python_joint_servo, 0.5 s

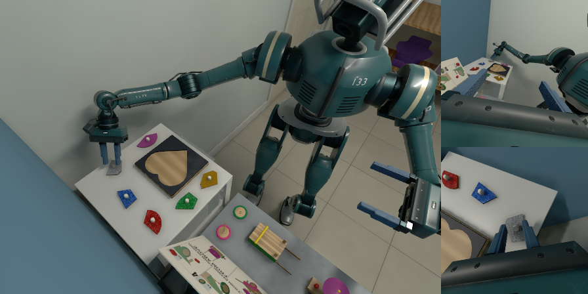R joints 42 55 -2 51 -112 83 -53, 541 -598 921, 53 23 -82, 39 -92 0, 32. L joints 43 30 -7 98 -57 89 -43, 436 135 1155, -15 -99 -7, -99 15 4, 110. Torso joints 378. Base. Camera 814 -81 1619, -56 -23 -79, -42 91 3
right.servo_j([0.739, 0.958, -0.031, 0.888, -1.949, 1.442, -0.918])
right.gripper.move(0.032)
left.servo_j([0.748, 0.529, -0.131, 1.702, -0.993, 1.551, -0.750])
left.gripper.move(0.110)
torso.move(0.378)
base.move(0.000, 0.000, 0.000)

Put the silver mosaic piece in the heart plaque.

right.servo_j([0.735, 0.940, -0.041, 0.865, -1.952, 1.412, -0.934])
